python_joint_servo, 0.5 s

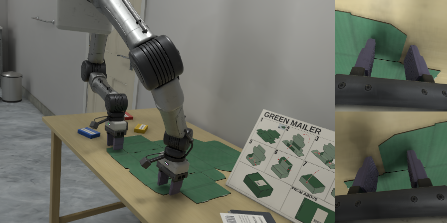R joints 46 52 -108 96 52 -43 29, 313 -310 23, -5 7 -100, -56 83 9, 50. L joints -10 17 -65 104 -3 -80 95, 124 7 22, 4 -8 -100, -46 88 -9, 50. Torso joints 542. Base. Camera 159 -1278 542, 12 96 -27, 99 -9 11
right.servo_j([0.810, 0.915, -1.892, 1.673, 0.910, -0.751, 0.501])
right.gripper.move(0.050)
left.servo_j([-0.174, 0.293, -1.140, 1.815, -0.049, -1.391, 1.649])
left.gripper.move(0.050)
torso.move(0.542)
base.move(0.000, 0.000, 0.000)

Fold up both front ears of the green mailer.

right.servo_j([0.791, 0.892, -1.891, 1.628, 0.912, -0.729, 0.492])
left.servo_j([-0.172, 0.285, -1.137, 1.771, -0.051, -1.355, 1.647])
